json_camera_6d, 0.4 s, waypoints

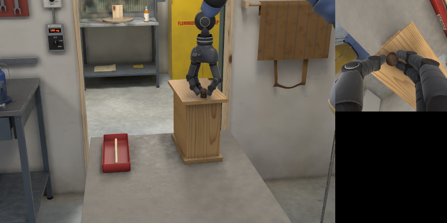R 141 -84 1670, 2 95 33, -82 -18 55, 21, tips 0 -22 176, 15 20 178, -15 22 178. Base. Camera 797, -1 -94 -34
{"arm": {"position": [0.141, -0.084, 1.670], "rotation": [-0.578, 0.274, -0.769, -0.816, -0.176, 0.550], "gripper": 0.021, "thumb": [0.000, -0.022, 0.176], "index": [0.015, 0.020, 0.178], "middle": [-0.015, 0.022, 0.178]}, "base": [0.000, 0.000, 0.000]}

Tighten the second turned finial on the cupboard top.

{"arm": {"position": [0.139, -0.084, 1.670], "rotation": [-0.982, 0.079, -0.170, -0.186, -0.312, 0.932], "gripper": 0.004, "thumb": [0.000, -0.014, 0.173], "index": [0.015, 0.014, 0.176], "middle": [-0.015, 0.015, 0.176]}, "base": [0.000, 0.000, 0.000]}
